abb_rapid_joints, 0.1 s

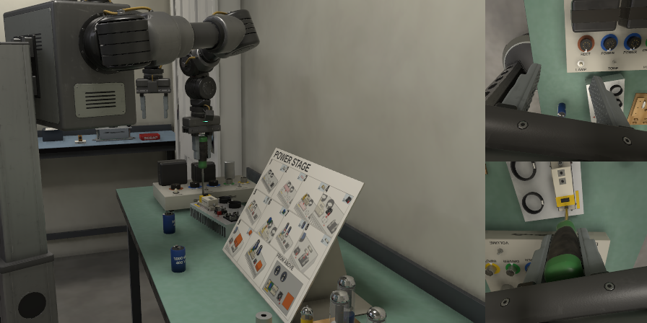R joints 96 -9 -109 85 -70 8 100, 472 52 200, 0 0 -100, -100 9 0, 29. L joints 118 40 -117 126 -71 13 48, 437 272 311, 0 0 -100, 82 -57 0, 60. Torso joints 892. Base. Camera -441 -1248 490, 63 76 -19, 77 -64 -1
T_ROB_R: MoveAbsJ [96.4,-9.4,-109.5,84.8,-70.2,8.2,99.8], vmax, fine, tool0;
T_ROB_R: g_MoveTo 28.9;
T_ROB_L: MoveAbsJ [118.4,39.8,-117.0,126.0,-71.1,12.7,48.4], vmax, fine, tool0;
T_ROB_L: g_MoveTo 60.2;
Set_torso [891.9];
Set_base [0.0,0.0,0.0];

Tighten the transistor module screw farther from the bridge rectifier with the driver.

T_ROB_R: MoveAbsJ [94.9,-9.3,-109.0,84.0,-70.8,7.0,130.5], vmax, fine, tool0;
T_ROB_R: g_MoveTo 0.3;
T_ROB_L: MoveAbsJ [117.8,39.8,-117.2,125.8,-70.8,12.0,48.1], vmax, fine, tool0;
Set_torso [896.9];
Set_base [-0.1,0.0,0.0];
